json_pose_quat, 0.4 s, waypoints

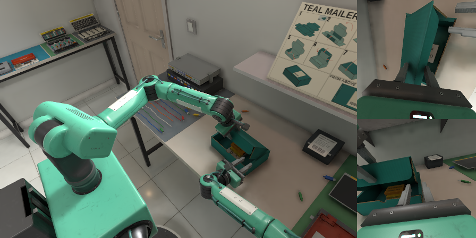R 597 -109 96, 99 -1 -17, -1 -100 0, 30. L 654 17 140, 39 -1 -92, -92 1 -39, 44. Base. Camera 116 -423 895, 37 62 -69, 80 -59 -10
{"right": {"position": [0.597, -0.109, 0.096], "rotation": [0.001, 0.765, -0.004, 0.645], "gripper": 0.030}, "left": {"position": [0.654, 0.017, 0.140], "rotation": [0.140, -0.688, 0.697, -0.144], "gripper": 0.044}, "base": [0.000, 0.000, 0.000]}

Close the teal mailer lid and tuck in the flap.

{"right": {"position": [0.584, -0.178, 0.112], "rotation": [0.146, 0.752, 0.142, 0.627]}, "left": {"position": [0.649, 0.017, 0.130], "rotation": [0.173, -0.674, 0.695, -0.180], "gripper": 0.043}}
